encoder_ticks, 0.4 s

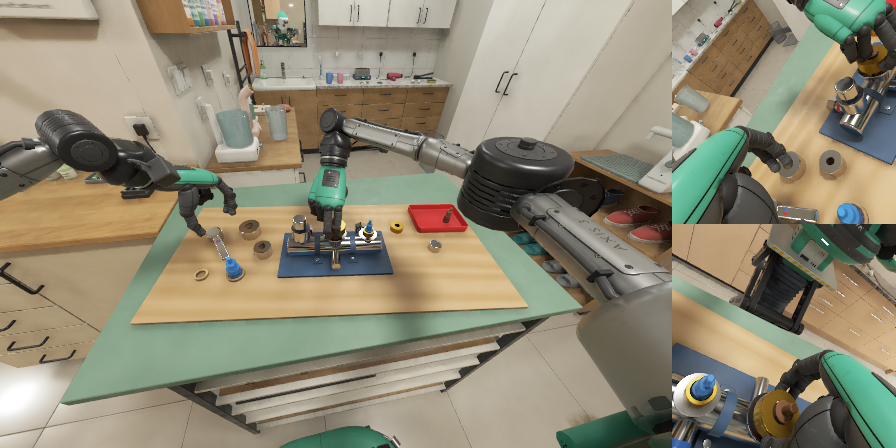R joints 95 17 -93 51 122 -108 -122, 512 -97 977, 1 1 -100, -94 34 0, 42, tips 16 18 125, 23 75 125, 6 74 125, -10 42 56, -22 42 51. L joints 79 57 -65 110 76 -67 15, 517 152 1032, 0 0 -100, -81 58 0, 58, tips 15 -10 124, 24 -83 125, 6 -83 125, -10 -41 66, -21 -39 60. Torso joints 273. Base. Head -11 36. Camera 127 -17 1334, 73 -16 -67, -19 -98 2
3126,2243,991,2630,3441,823,656,42,16,18,125,23,75,125,6,74,125,-10,42,56,-22,42,51,2943,2701,1313,3302,2912,1280,2224,58,15,-10,124,24,-83,125,6,-83,125,-10,-41,66,-21,-39,60,273,0,0,2048,1920,2462

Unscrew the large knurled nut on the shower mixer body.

3162,2162,912,2571,3399,734,411,27,15,36,120,23,67,124,5,67,123,-10,42,56,-22,42,51,2944,2702,1314,3303,2912,1280,2225,59,15,-10,124,24,-83,125,6,-84,125,-10,-41,66,-21,-40,60,272,0,0,2048,1920,2462
